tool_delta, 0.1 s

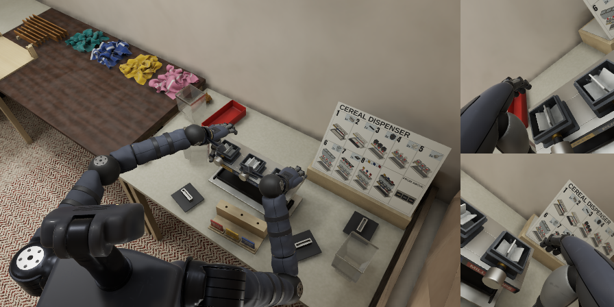R 142 1086 704, 8 99 10, 59 -13 80, 96, tips 15 -21 119, 21 114 119, 4 115 121, -13 115 117, -28 112 97. L -80 1092 904, 7 99 10, -59 12 -80, 96, tips 15 30 112, 21 -123 113, 4 -124 113, -13 -125 110, -29 -120 89. Base. Camera 1337, -4 78 62, 100 5 0

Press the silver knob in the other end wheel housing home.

R500500500t501501500i500500501m500500500r500500500l501500501 L499502520500501500500t500488508i500513509m500513509r500515510l501512510 B500500500
